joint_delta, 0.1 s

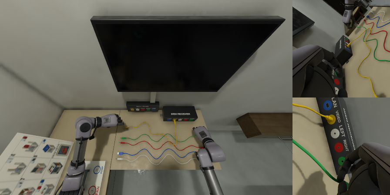R joints -18 19 112 3 -41 -22, 441 -392 59, 35 -43 -83, 88 45 14, 0, tips 13 38 108, 21 52 110, 5 45 62, -12 43 56, -28 40 51. L joints 7 19 113 69 -85 -70, 477 189 143, 31 -27 -91, -8 95 -30, 10, tips 16 -29 108, 22 -64 109, 5 -43 74, -11 -40 66, -27 -38 59. Torso joints 466. Base. Head 0 55. Camera 232 0 809, 57 0 -82, 0 -100 0

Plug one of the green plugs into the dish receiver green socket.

R503555506651503404500t503509496i499491494m500499500r500499500l500500500 L500500500499500500501t500500500i500500500m500500500r500500500l500500500 B500500500
